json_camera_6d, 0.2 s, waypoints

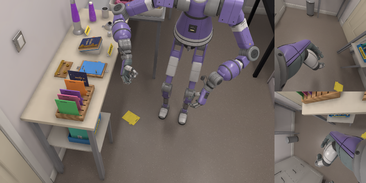R -21 -60 1411, 62 74 -28, -56 65 51, 16, tips 17 24 106, 17 68 107, 6 43 74, -10 40 66. L 347 65 1587, -64 24 73, -1 -95 30, 18, tips 15 -30 124, 23 -63 126, 6 -63 125, -10 -40 66. Base. Camera 2012, 2 -64 -77
{"right": {"position": [-0.021, -0.060, 1.411], "rotation": [-0.557, 0.161, -0.815, -0.558, 0.654, 0.511], "gripper": 0.016, "thumb": [0.017, 0.024, 0.106], "index": [0.017, 0.068, 0.107], "middle": [0.006, 0.043, 0.074], "ring": [-0.010, 0.040, 0.066]}, "left": {"position": [0.347, 0.065, 1.587], "rotation": [-0.771, -0.181, -0.611, -0.014, -0.954, 0.299], "gripper": 0.018, "thumb": [0.015, -0.030, 0.124], "index": [0.023, -0.063, 0.126], "middle": [0.006, -0.063, 0.125], "ring": [-0.010, -0.040, 0.066]}, "base": [0.000, 0.000, 0.000]}

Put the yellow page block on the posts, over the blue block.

{"right": {"position": [-0.032, -0.045, 1.414], "rotation": [-0.415, 0.044, -0.909, -0.681, 0.648, 0.342], "gripper": 0.018, "thumb": [0.016, 0.024, 0.107], "index": [0.017, 0.070, 0.108], "middle": [0.006, 0.043, 0.074], "ring": [-0.010, 0.040, 0.067]}, "left": {"position": [0.347, 0.065, 1.587], "rotation": [-0.771, -0.181, -0.611, -0.014, -0.954, 0.299], "gripper": 0.018, "thumb": [0.015, -0.030, 0.124], "index": [0.023, -0.063, 0.126], "middle": [0.006, -0.063, 0.125], "ring": [-0.010, -0.040, 0.066]}, "base": [0.000, 0.000, 0.000]}
